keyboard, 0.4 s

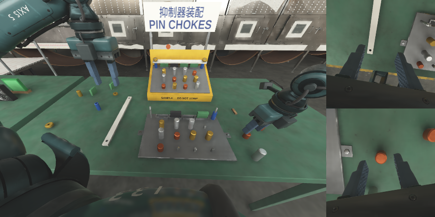R 329 314 257, -3 99 16, 97 0 24, 44. L -182 160 328, -1 100 1, 99 1 -11, 51. Base. Head 23 40. Camera 1218, 0 64 77, 100 0 0

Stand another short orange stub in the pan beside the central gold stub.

R> f11 j1 x8
